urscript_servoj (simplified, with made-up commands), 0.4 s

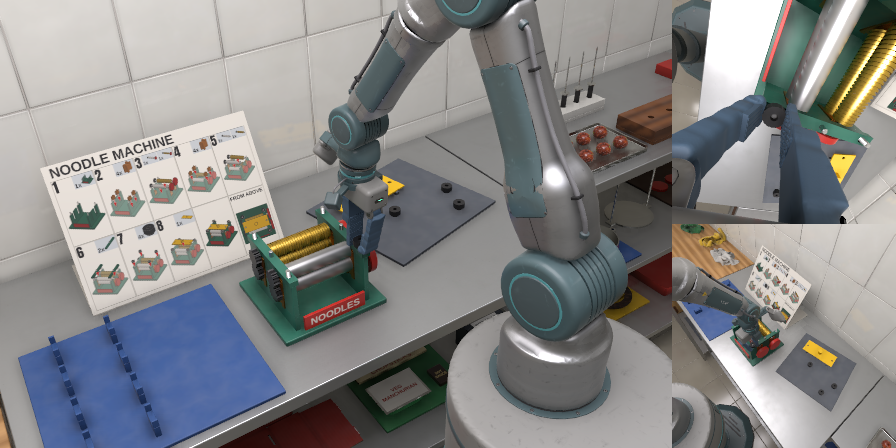R joints 3 18 127 -1 31 94, 463 -25 142, 8 -1 -100, 99 -12 8, 23. Torso joints 233. Base. Camera -326 705 928, 62 -54 -57, -68 -73 -5
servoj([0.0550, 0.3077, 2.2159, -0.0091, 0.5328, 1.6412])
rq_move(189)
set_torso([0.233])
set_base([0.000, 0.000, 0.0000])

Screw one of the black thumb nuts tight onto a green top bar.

servoj([0.0343, 0.3100, 2.2099, -0.1413, 0.5733, 2.6872])
rq_move(254)
set_base([0.000, 0.000, 0.0004])
